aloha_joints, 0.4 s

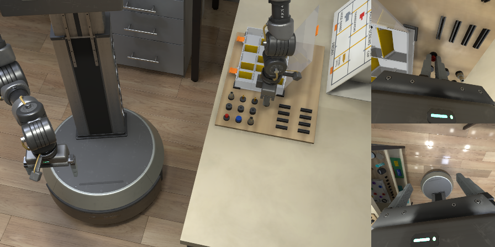R joints 25 -10 -26 86 7 -113 21, 519 -52 157, 0 0 -100, 0 -100 0, 110. L joints 32 83 -97 88 -25 -4 -15, 208 640 32, 0 0 -100, 95 -30 0, 11. Torso joints 890. Base. Camera 1341 258 1554, -57 5 -82, 8 100 1
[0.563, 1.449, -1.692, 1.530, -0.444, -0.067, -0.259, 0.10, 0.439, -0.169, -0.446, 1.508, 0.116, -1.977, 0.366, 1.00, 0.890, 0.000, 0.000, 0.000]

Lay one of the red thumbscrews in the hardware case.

[0.592, 1.530, -1.662, 1.624, -0.502, -0.082, -0.258, 0.00, 0.438, -0.168, -0.446, 1.510, 0.116, -1.977, 0.365, 1.00, 0.890, 0.000, 0.000, 0.000]
